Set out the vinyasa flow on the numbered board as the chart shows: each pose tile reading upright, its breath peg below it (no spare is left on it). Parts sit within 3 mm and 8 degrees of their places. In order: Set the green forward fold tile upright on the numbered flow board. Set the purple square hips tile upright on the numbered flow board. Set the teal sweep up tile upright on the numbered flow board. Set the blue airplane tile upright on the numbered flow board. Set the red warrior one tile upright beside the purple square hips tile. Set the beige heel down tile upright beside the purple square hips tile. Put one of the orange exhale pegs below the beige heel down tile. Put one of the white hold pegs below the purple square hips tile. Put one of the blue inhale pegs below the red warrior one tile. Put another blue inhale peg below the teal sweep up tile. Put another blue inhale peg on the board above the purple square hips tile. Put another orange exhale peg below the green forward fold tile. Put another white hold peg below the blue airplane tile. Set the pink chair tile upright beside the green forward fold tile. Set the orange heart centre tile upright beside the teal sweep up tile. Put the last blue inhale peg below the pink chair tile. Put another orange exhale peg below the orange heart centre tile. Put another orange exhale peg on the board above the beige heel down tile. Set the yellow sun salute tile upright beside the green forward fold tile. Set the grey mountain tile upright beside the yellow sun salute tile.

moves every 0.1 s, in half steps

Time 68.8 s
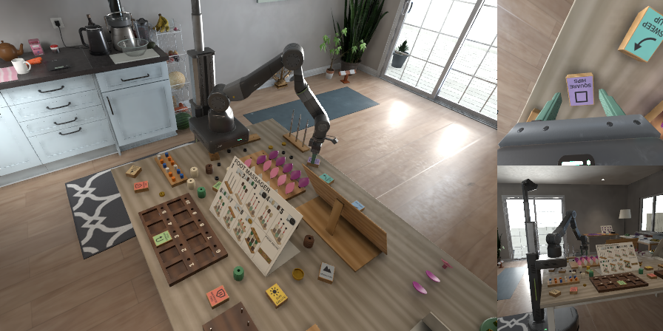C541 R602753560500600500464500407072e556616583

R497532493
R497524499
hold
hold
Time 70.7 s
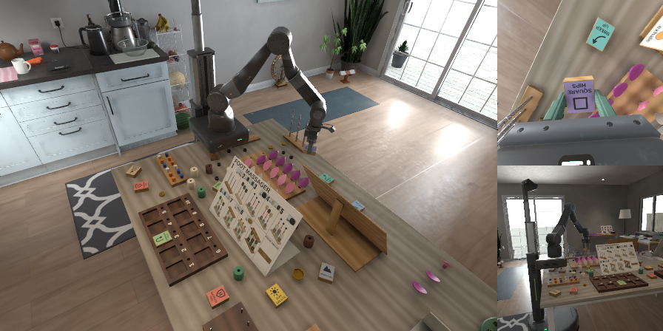C541 R588724547501600500468501405053e538597578

R419422427499486503500
R416428426501484502500
R415430424500484500500
R413432423498484501500
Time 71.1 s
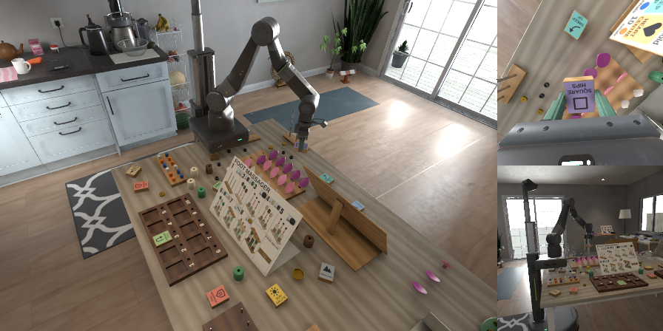C541 R571709531501600500479501402053e521586572

R413432423498484501500
R413432423500484500500
R415432422500484500500
R415434422499484503500
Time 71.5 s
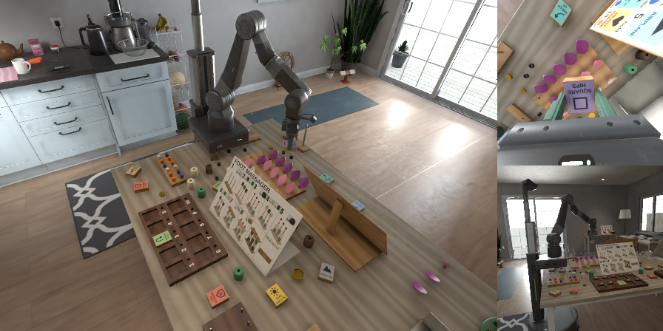C541 R552695514501600501491501400053e505579569

R415434422499484503500
R414432420498484501500
R411434419500484500500
R411438419500484500500
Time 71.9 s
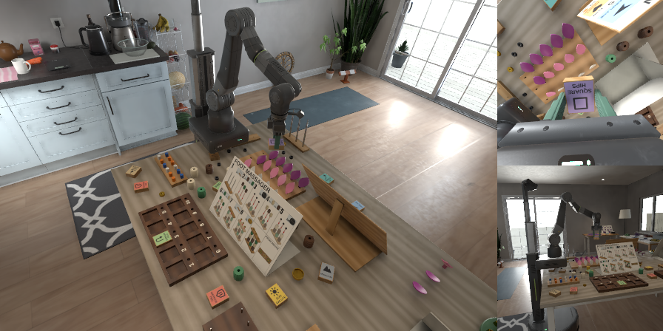C541 R534681498501600501503501400053e494576567

R411446417498484501500
R408454416498484501500
R405466415499484503500
R403480414499484503500
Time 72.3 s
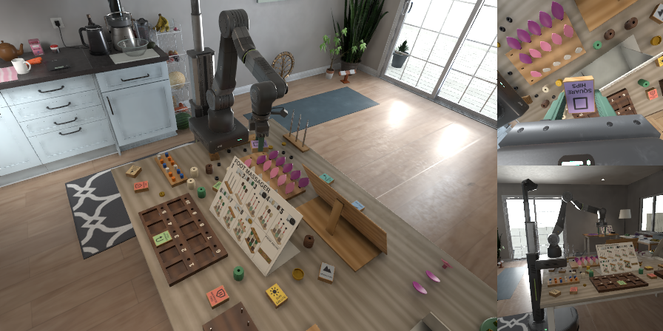C541 R514672479500600500515500401053e488577561

R402496412500484500500
R402510412500484500500
R405526413498484501500
R409542418498484501500
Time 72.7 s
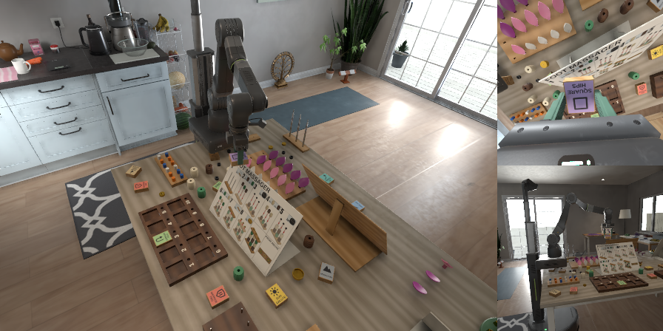C541 R494676460501600501527500404053e484581548

R413558423498484501500
R419570427498484501500
R425580431498484501500
R431590437498484501500
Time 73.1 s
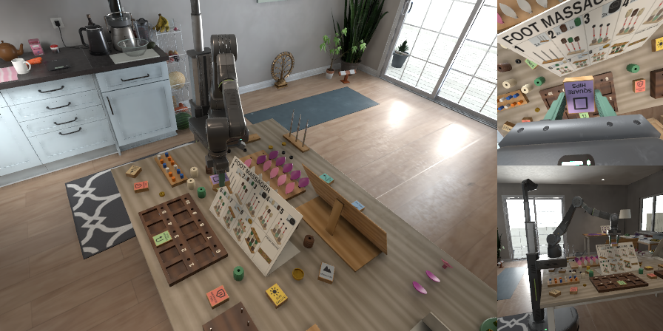C541 R476691445500600501538500408053e479591530

R436598442498484501500
R440602447498484501500
R445606449498484501500
R447608450500486500500
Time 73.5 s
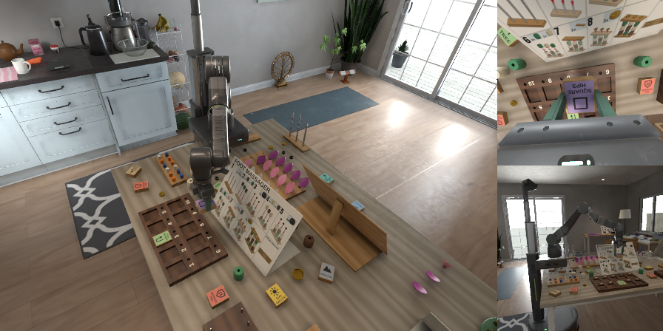C541 R463713433500600501549500413053e474606514

R449610454500490500500
R452612457498494501500
R462610466498496501500
R472602474
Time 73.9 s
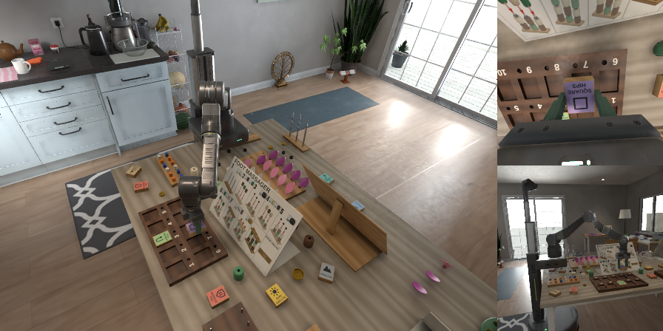C541 R453737424500600501553501415053e469625500

R486578486498498501500
R495552498
R501526502
R501512504
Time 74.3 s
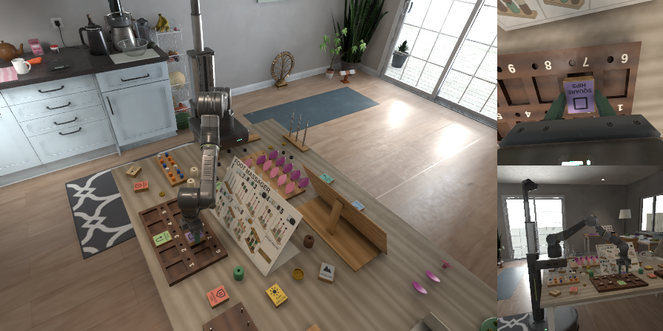C541 R452748422500600500553500415053e468634496

hold
hold
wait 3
R503498503
hold
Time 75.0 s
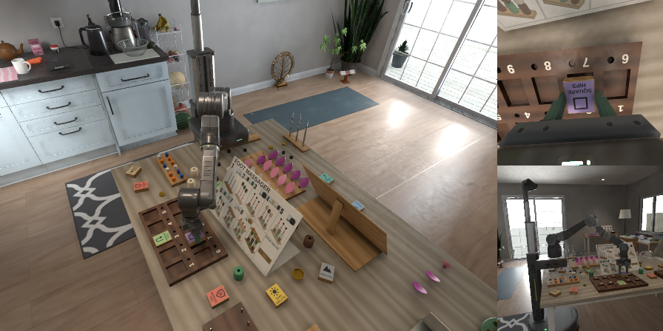C541 R452748423500600500553500415053e468634496

hold
hold
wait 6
R503502501
R504508500
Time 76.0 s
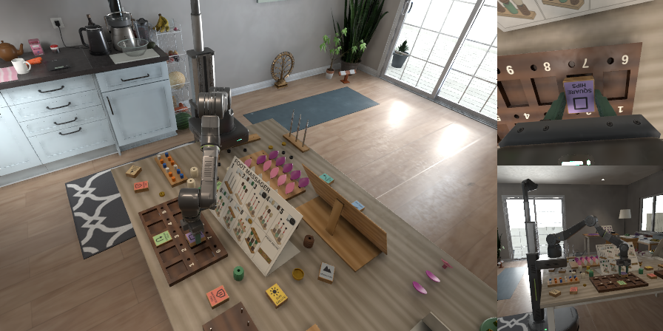C541 R453749422500600500553500415053e468635495

R503510501
R501508502
R499508503
R501510504
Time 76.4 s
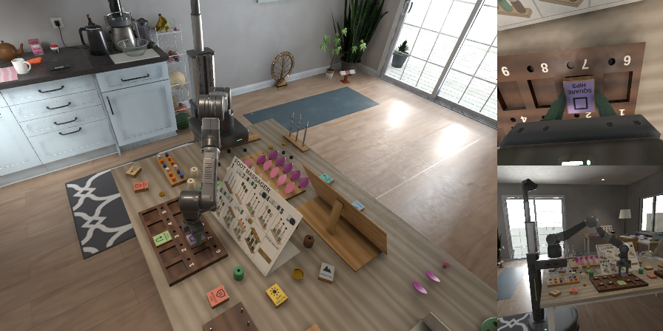C541 R453751422500600500553500415053e469636495

R501510504
R501510502
R499510503
R499508503
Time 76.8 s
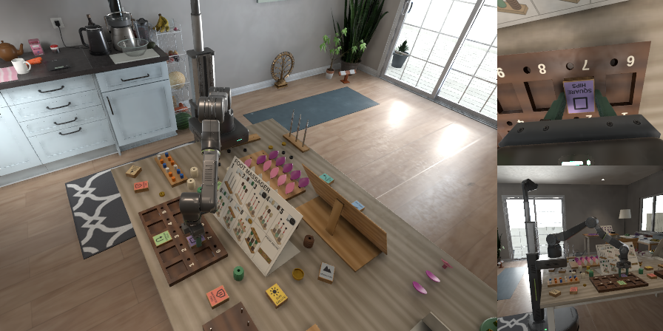C541 R453754422500600500553500415053e469638494

R501508502
R501508502
R501506504
hold
R501498502
hold
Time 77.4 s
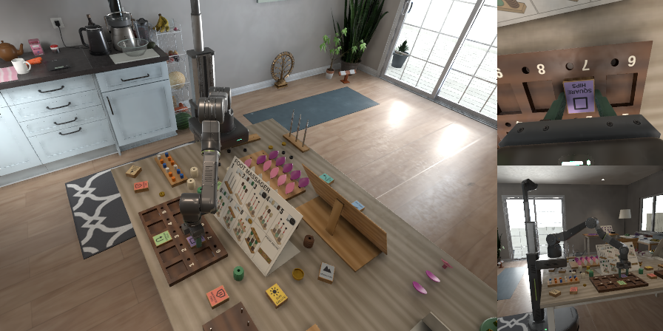C541 R453755422500600500553500415053e469639494

hold
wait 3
R501498504500500500510
R501498504500500500508
hold
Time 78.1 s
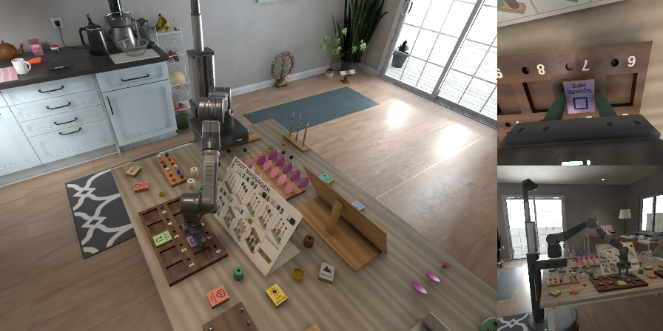C541 R453755422500600500553500415054e469639494

hold
hold
R499488503
R499472503
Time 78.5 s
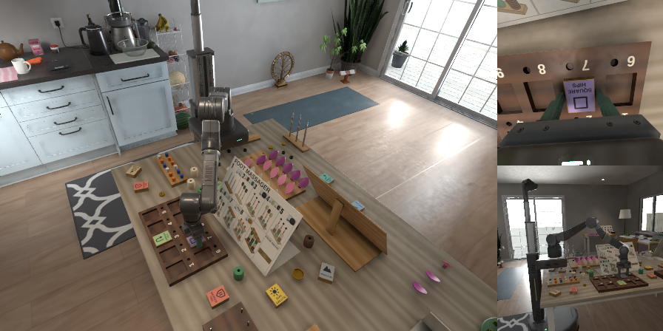C541 R453753422500600500553500415061e469638494

R507446506
R518422512500500500511
R536404524500502500500
R554396538500506500500
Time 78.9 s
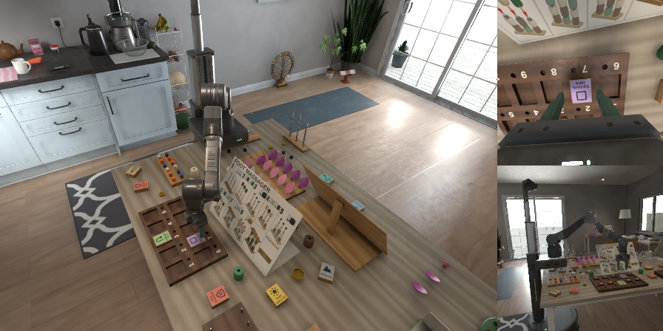C541 R458737426500600500552500415071e471627499

R570396545500510500500
R576398549500514500500
R580404554500520500500
R583408555500524500500
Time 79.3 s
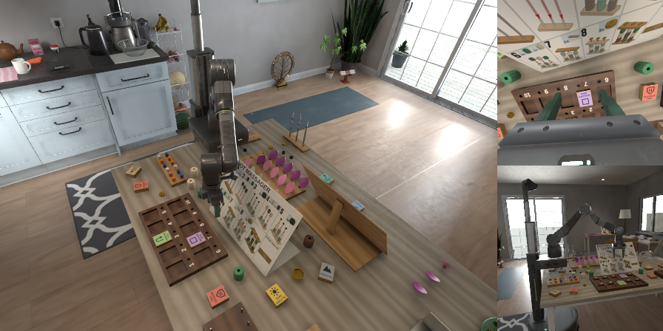C541 R474715436500600499541500409072e479608512

R584410554502524499500
R585412556502526499500
R587412555500526500500
R588414557500526500500
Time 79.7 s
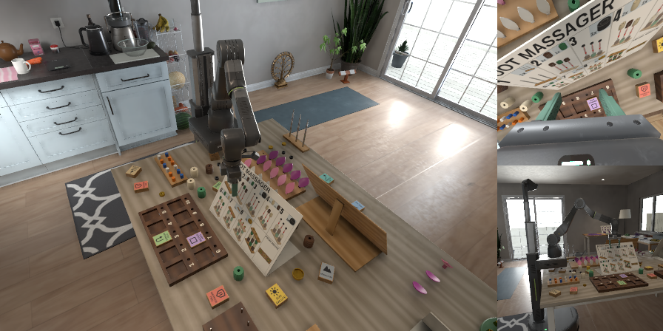C541 R493697448500600499523499403072e486595527

R589418559502526499500
R591424560502526499500
R596432562500526500500
R602442567500526500500
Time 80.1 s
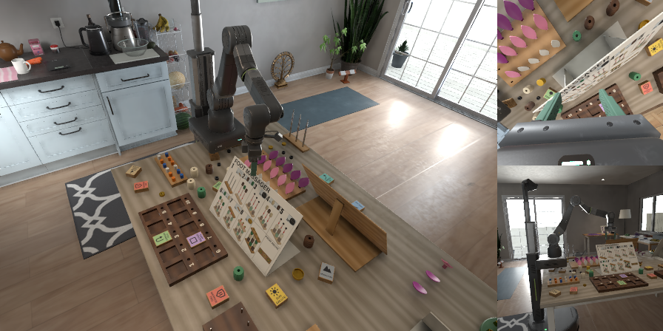C541 R513681461499600500504500400072e492586541

R606454569501526497500
R608466571501526497500
R608480571500526500500
R609492572500526500500
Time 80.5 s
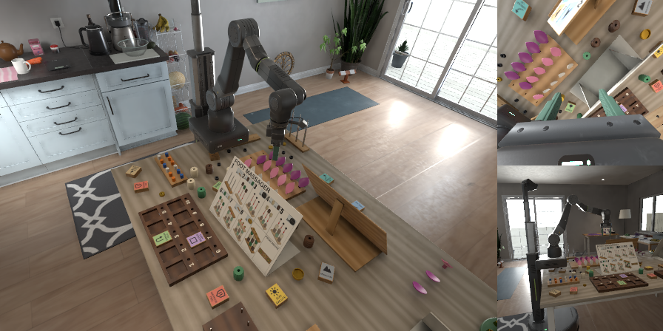C541 R536675475500600499485499401072e498583552

R609506572502526499500
R609520572502526499500
R608534569500528500500
R605542568499528498500
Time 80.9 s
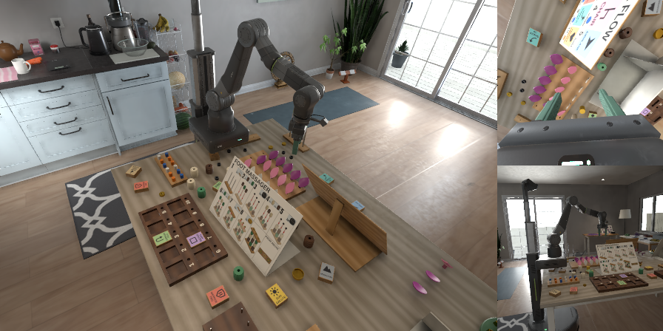C541 R560681490499600500465499406072e508584557

R600552567499526498500
R595560565501526497500
R594568561501526497500
R593572559499526498500
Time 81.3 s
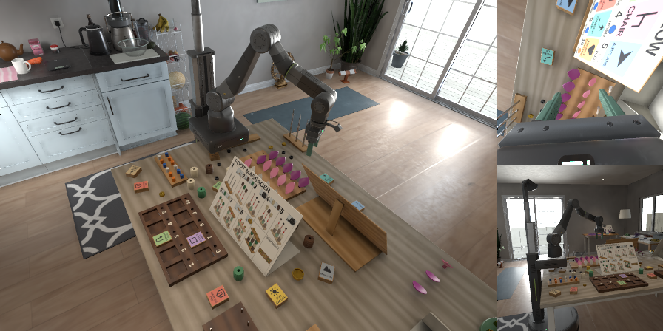C541 R581694504500600500448500415072e521590560

R589574559500526500500
R586578558502526499500
R582584553501526497500
R576592549499524498500
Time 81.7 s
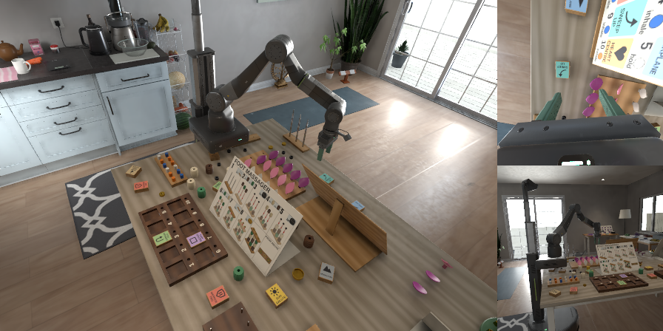C541 R600712516500600500432500427072e536600562

R567600544499522498500
R557608540499518498500
R542612530499514498500
R527614519
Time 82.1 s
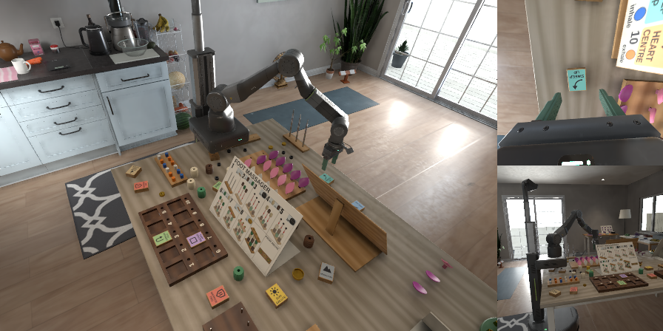C541 R612736523500600500424499436072e551616563

R515596509501504497500
R504570505
R501542502
R498522501500500500500
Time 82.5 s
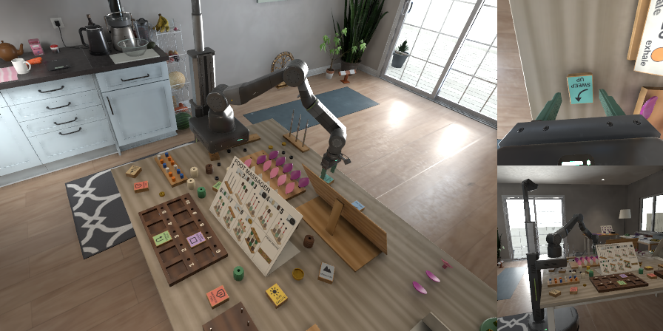C541 R613750524500600500423500436072e557626562

R498506501
hold
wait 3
R496500500
R495500498
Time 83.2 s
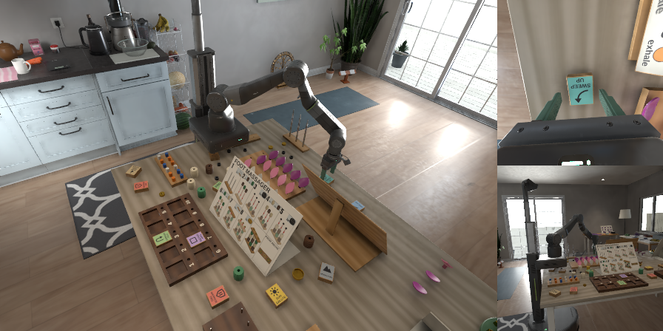C541 R613751524500600500423500436072e558627562

hold
hold
R496500501500500500494
R496514500
R497528497500502500500
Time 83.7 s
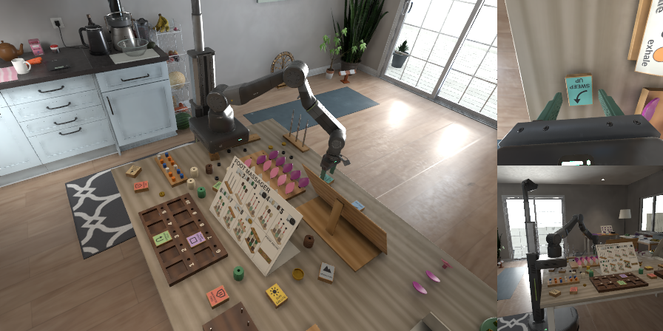C541 R612752524500600500423500436066e558628561

R497530497
R497520499
R497508499
R497502499
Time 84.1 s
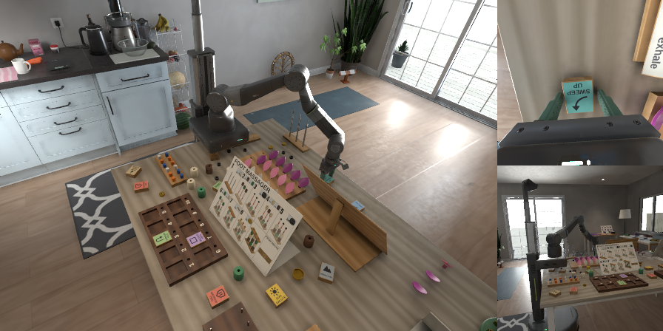C541 R612757523500600500422500437066e560632560

R498498501
R498498501499500498476
hold
R498498501500500500500
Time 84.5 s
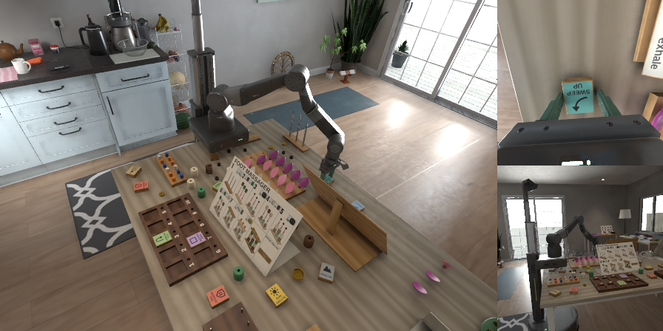C541 R612757523501600500422500437053e560631560

hold
hold
hold
R496478501
R496454501
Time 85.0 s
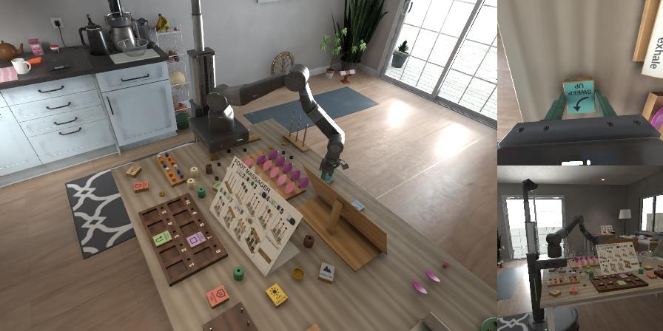C541 R612756523500600500422500437053e559631560

R492422501
R483400500500498500500
R466384501500496500500
R446386505500492500500
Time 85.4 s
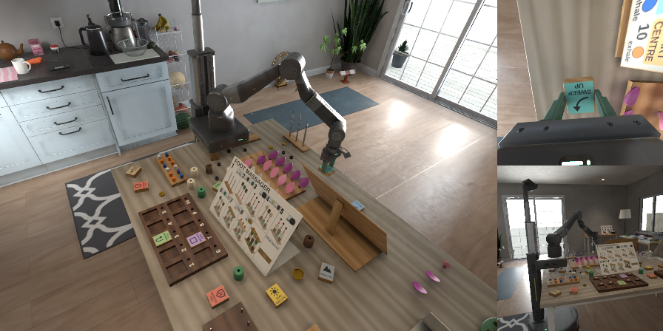C541 R609736524500600500423500436053e551616563

R421398506500486500500
R402416507501482502500
R385438510501478502500
R377458511501474502500
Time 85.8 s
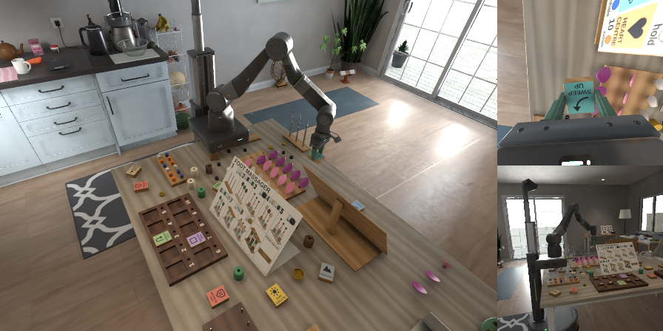C541 R589718525500600500432500427053e534597566

R370474509500472500500
R368486510500472500500
R366492511500474500500
R368494510499474503500
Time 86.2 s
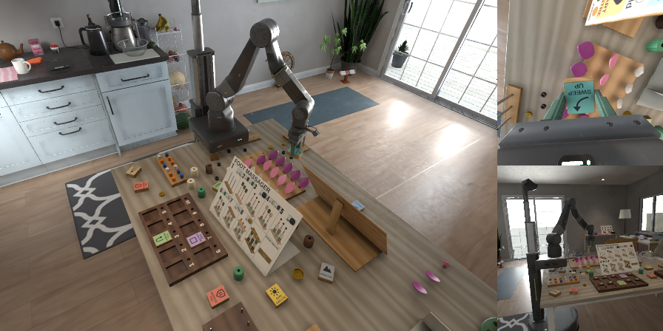C541 R562715527501600500448501414053e518585568

R368494510499474503500
R368494510500474500500
R368494510500474500500
R368496510501472502500
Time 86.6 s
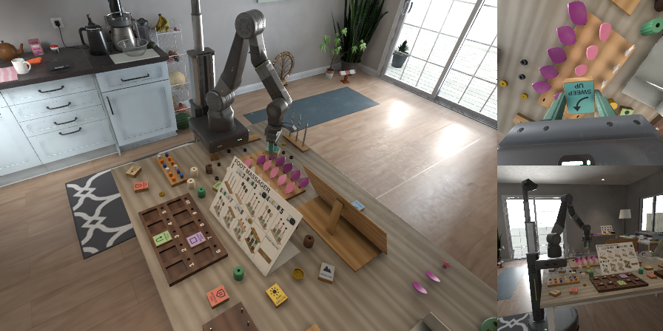C541 R534714529501600500466500406053e503578570

R369496506501472502500
R368498499498474501500
R368500493498474501500
R369502486499474503500
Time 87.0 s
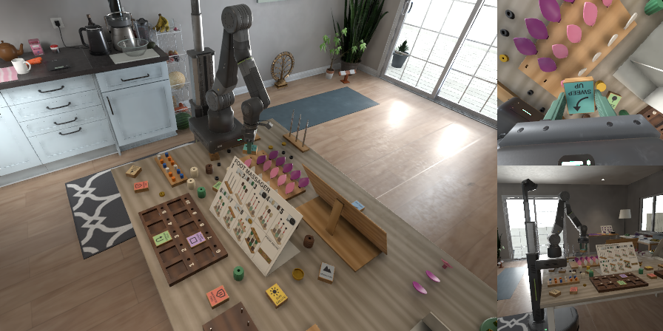C541 R506714529501600500486500401053e489574571

R371504474501474502500
R375508464501472502500
R378512454499472503500
R382514442499474503500
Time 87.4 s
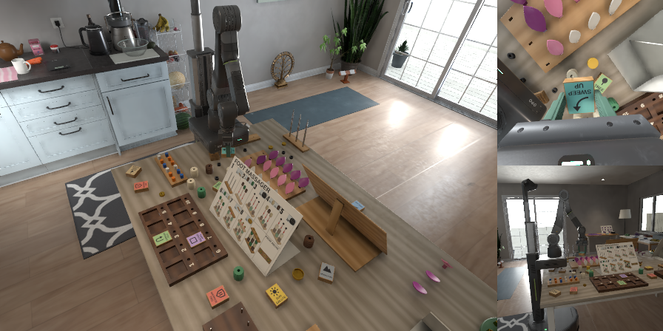C541 R479715523501600500506500400053e480574565

R390518430499474503500
R398522418498474501500
R407524408498474501500
R415526401499472503500
